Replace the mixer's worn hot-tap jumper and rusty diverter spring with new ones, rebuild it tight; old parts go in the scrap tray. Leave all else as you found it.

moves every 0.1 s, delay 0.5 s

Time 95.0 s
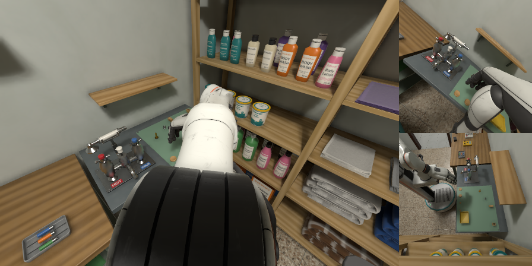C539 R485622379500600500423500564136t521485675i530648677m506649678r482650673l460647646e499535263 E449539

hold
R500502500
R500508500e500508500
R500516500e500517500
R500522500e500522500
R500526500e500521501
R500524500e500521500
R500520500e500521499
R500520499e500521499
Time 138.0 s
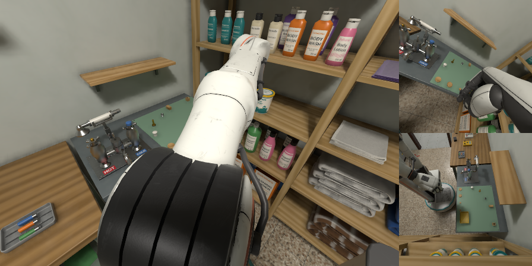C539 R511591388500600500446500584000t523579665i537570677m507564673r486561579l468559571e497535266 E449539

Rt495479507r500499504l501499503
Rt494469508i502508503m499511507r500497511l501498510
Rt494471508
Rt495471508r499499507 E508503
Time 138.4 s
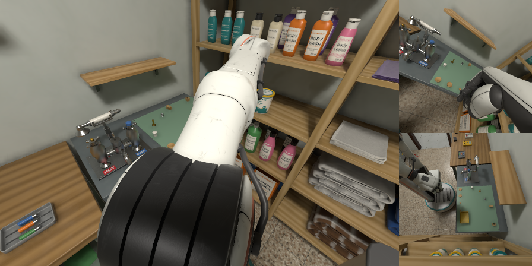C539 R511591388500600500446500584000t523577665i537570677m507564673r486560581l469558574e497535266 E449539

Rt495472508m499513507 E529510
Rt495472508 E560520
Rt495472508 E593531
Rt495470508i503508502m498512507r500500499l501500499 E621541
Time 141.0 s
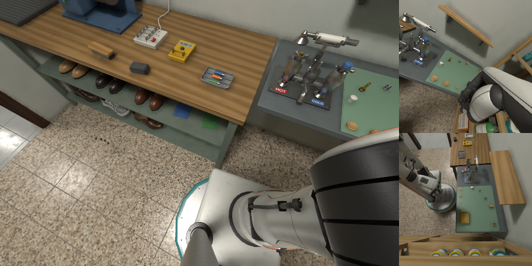C563 R653583276501600500563499578000t522558673i536566675m508566674r486559584l469558576e536527251 E520563

Rr500502500l500501500
Rt500497501i500501500m500502501r500500504l501499503
Rt502518494i497491496m500491495r500499505l501498505
Rt504535486i495483492m499484490l501498503
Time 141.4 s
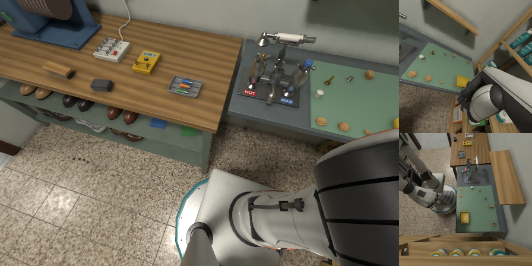C563 R653583276499600500562500578000t521558673i534569677m507567675r485560580l469559573e534527249 E520563

Rt504535484i495483492m499484490r500500499l501500500
Rt503525488i496486494m501490494r500501496l500501497
Rt502515493i496490496m502497498
Rt500507497i496493498m500499500r500501497l500501497
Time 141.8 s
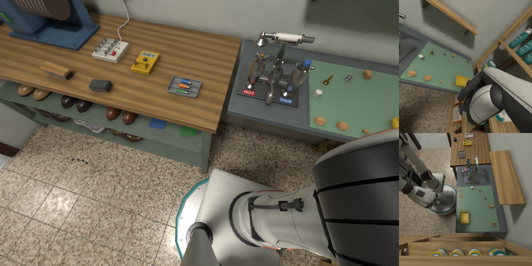C563 R653583276500600500562500578000t521551674i534572677m508572677r486560581l469559573e534527249 E520563

Rt499500499i497497499m501503502r500501497l500501497
R500503500t499493501i499500500m500505503r500501497
R500507500t498486503i501503501m500509504r500501497l500501498e500507500
R500510500r500501502l501500502e500513500
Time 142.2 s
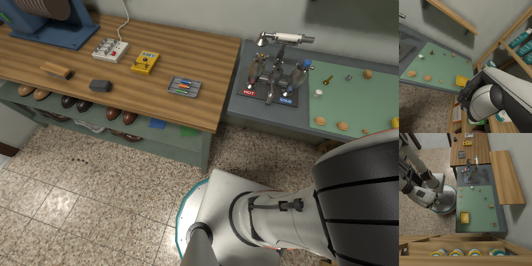C563 R653583276500600500562500578000t523562671i536570677m506564673r486560580l469559573e534527249 E520563

R499513500t500496501i500501500m501503501r500499505l501498505e500516500
R499517500t502518494i497491496m500491495r500498507l501497506e500518500
R500521500t505535486i495483492m499483491r500499504l501499504e500520500
R500524501t504535485i495482492m499483491r499500500l501500500e500521500
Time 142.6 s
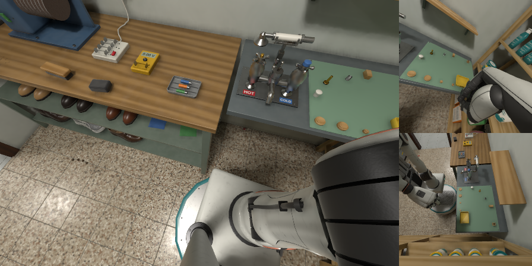C563 R653584276500600500562500578000t523558671i534571677m507567675r486561577l468560570e534528249 E520563

R500525501t503524490i496487494m502491495r499501496l501501497e500520500
R499522500t501512495i495491496m502497498l500501497e500520500
R499521500t499504498i494496498m499500500r500501497l500501497e500520500
R500520500t499496500i497498499m501504502r500501497l500501497e500520500
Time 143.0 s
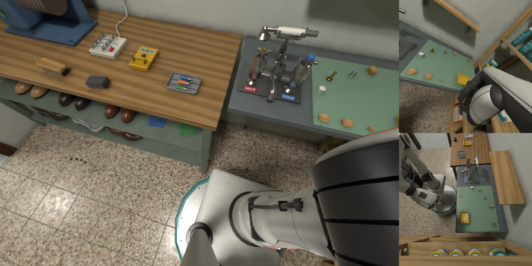C563 R653583276500600500562500578000t522557671i534569676m506568675r486560582l469558575e534529249 E520563

R500519500t498489503i498500501m501506504r500501497l500501497e500520500
R500519500t497482505i500503502m501509505r500501497l499501498e500520500
R500518500t497483505r500500502l500500502e500520500
R500520501t497487503m500507503r500499505l501498505e500521500
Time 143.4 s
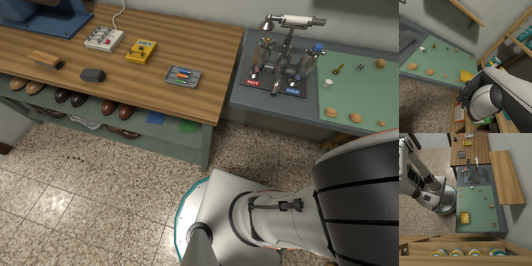C563 R653585276500600500562500578000t522565670i536570677m506563673r486561579l469559572e534528249 E520563

R499521501t501509497i498494497m499496498r500498507l502497506e500521500
R499521500t503528490i496486493m499487492e500521500
R500519500t505539483i494481490m499481488r500500501l501500501e500521500
R500520500t504530486m500486491r500501498l500501499e500521500
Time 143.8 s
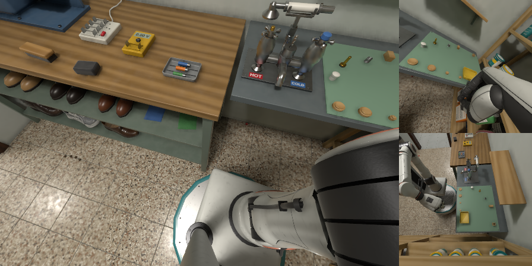C563 R653585276500600500563500578000t522554673i535574679m507570677r486561576l467560569e534529249 E520563

R500521500t503521491i496489495m499490495r500501496l500501497e500521500
R500521500t500514494i497492497m495494497l500501497e500520500
R500520500t500506497i498496499m497498499r499501497l500501497e500520500
R499519500t500497500i499499500m502504502r499501497l500501497e500520500
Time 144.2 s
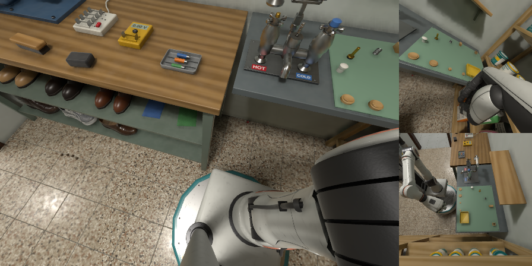C563 R653585276500600500562500578000t521559671i534569676m506567674r486559583l469557575e534528249 E520563

R499518500t499490502i500502501m502506503r499501497l500501497e500521500
R500520500t498486504i501505502m501508504r500502498l500502499e500521500
R500521500m501506503r500500502l501500503e500520500
R500520500t501506498i499496498m500497498r500498506l502498506e500520500
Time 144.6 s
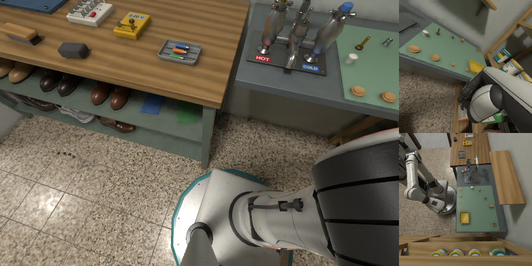C563 R653585276500600500563500578000t522562670i535570677m504565674r486560580l468559572e534528249 E520563

R500519500t504527490i496486493m500487492e500521500
R500521500t506539483i494480490m499481488r500499502l501499502e500521500
R500521501t504529487i495485493m499486492r500501499l500500499e500521500
R500520501t503522490i495489495m498489494r500501496l500501497e500521500
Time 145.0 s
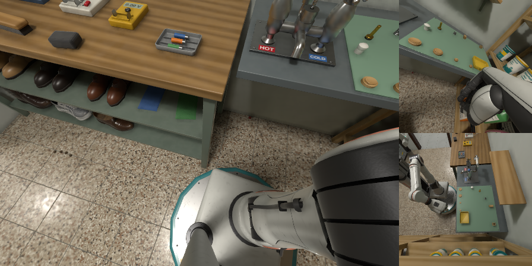C563 R653585276500600500563500578002t520550673i535574679m507573678r486562577l468561569e534528249 E520563

R499520500t501515493i494494497m495493496l500501497e500521500
R499521500t500508496i496496498m497496498r500501497l500501497e500520500
R500520500t501498500i498499500m502503502r500501497l500501497e500520500
R500520500t500491502i500501501m502506503r500501497e500521500
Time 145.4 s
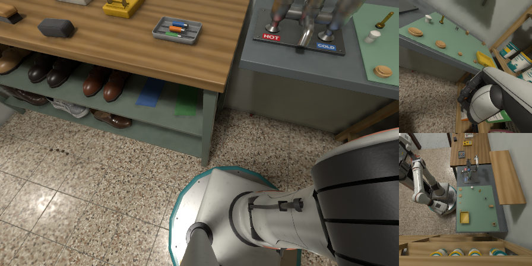C563 R653585276500600500563500578000t523561670i537567676m511568675r486560582l469558575e534528249 E520563

R500518500t499485504i501504502m501508504r500501497l500501498e500521500
R500516500t498486504r500500502l501500502e500521500
R500513500t499494502i500501500m500503501r500499505l501498505e500519500
R500509500t502516495i497491496m500492495r500498507l501497507e500512500
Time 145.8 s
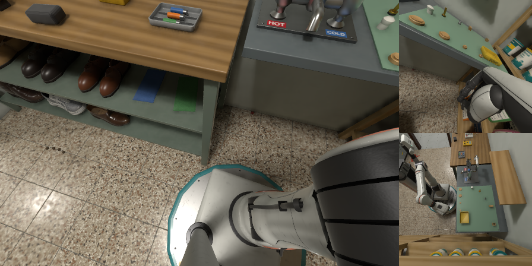C563 R653585276500600500562500578000t522562670i535570677m506566674r486561578l468560571e534529249 E520563

R500504500t504534487i494483492m499484490l501498504e500505500
Rt505536485i494483492m499482490r500500501l501500501
Rt504526488i495486493m502489494r500501497l501501498
Rt502516493i496490496m501495498l500501497
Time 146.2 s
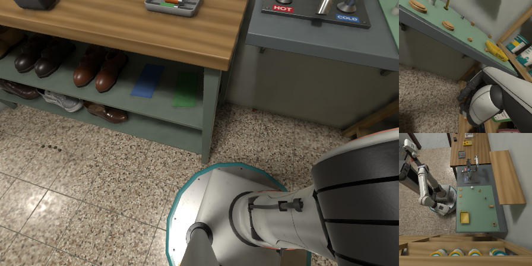C563 R653583276500600500562500578005t521548674i536574679m507573678r486562577l468560570e534528249 E520563

Rt500509496i496493497m497497499r499501497l500501497
Rt499501499i497496499m499501501r499501497l500501497
Ri500499500m500502501l500501498
Rt499489503i501517505m499496492r500500499
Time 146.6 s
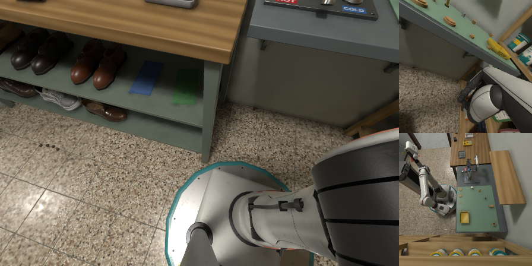C563 R653583276500600500563500578000t523562670i535570677m508565673r486560582l469558575e534527249 E520563

Rt497457509i499546506m499489470r500499502l500499502
Rt495437507i495564501m502493449r500497509l501498505
Rt498435499i490555494m500504446l501498507
Rt501460495i492529494m500508469r500498511l501497511
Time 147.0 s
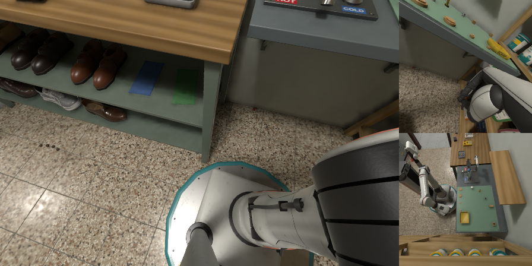C563 R653583276500600500563500578000t523561670i534571678m506565674r486561578l468559571e534527249 E520563

Ri493515495m501504489
Rt501497500i495510497m501502496r500499506l501499505
Rt501499500m501501496l501500502
hold
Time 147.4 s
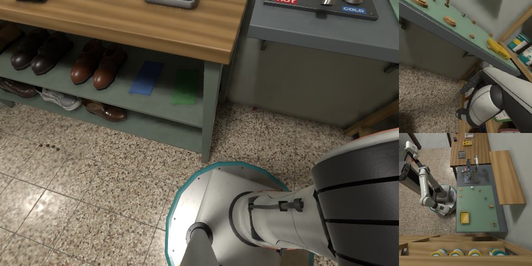C563 R653583276500600500563500578059t519511679i532627682m507555630r486559583l468558574e534527249 E520563

Rl501500501
Rt500501500
Rm500499500
Rt500501501i499499501
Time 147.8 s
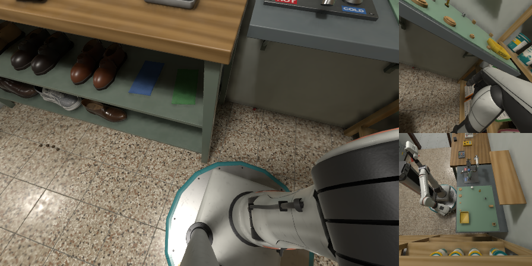C563 R653583276500600500563500578101t521483675i523647677m508563608r486557593l469555583e534527249 E520563

hold
hold
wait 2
R500508501500501501500t500505502i500498501
R501518503500503503500t500511501i500493501
